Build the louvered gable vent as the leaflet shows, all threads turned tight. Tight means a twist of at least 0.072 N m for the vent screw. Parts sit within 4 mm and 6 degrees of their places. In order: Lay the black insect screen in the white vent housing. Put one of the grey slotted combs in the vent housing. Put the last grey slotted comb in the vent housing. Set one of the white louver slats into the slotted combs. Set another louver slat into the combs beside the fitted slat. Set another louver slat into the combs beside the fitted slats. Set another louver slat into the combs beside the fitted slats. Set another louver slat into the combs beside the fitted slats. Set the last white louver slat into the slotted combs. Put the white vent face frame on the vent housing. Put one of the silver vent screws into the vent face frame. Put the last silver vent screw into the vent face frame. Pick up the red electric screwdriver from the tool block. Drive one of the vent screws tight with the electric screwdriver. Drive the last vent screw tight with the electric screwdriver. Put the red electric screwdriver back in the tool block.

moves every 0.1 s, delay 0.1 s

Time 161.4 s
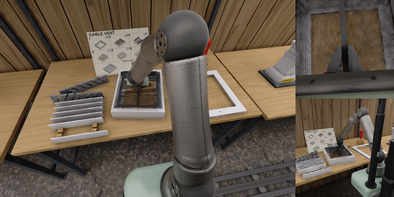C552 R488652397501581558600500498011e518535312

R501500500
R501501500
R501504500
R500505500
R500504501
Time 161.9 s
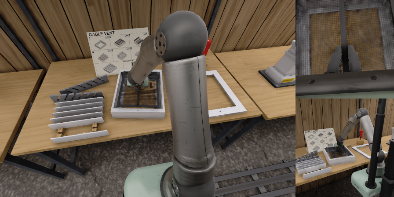C552 R489653397501581558600500498011e517535313

R500503502501500500500
R500504501502500500500
R500507500
R500513499501500500500
R500518499
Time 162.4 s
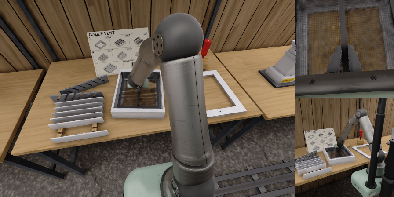C552 R489657397501580560600500498011e516538316

R499522499
R500524499
R500522500
R500517500501500500500
R500509499
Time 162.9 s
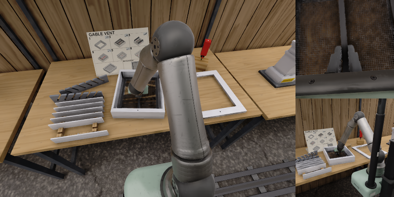C552 R488668397501580560600500498011e516543323

hold
hold
hold
R500500501500500500519
hold
hold
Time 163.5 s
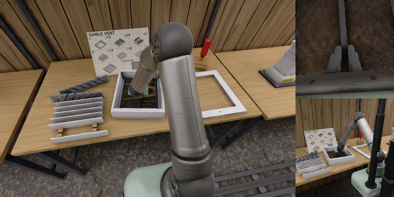C552 R489670397501579561600500498019e516545325

hold
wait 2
Re494499497
Re485498493
Re479498491
Re478499490
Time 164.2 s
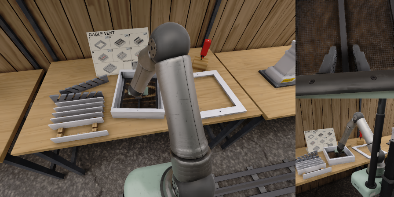C552 R489670397501580561600500498030e513545324

Re479500490
Re480500491
Re481501492
Re483501491
R500492500
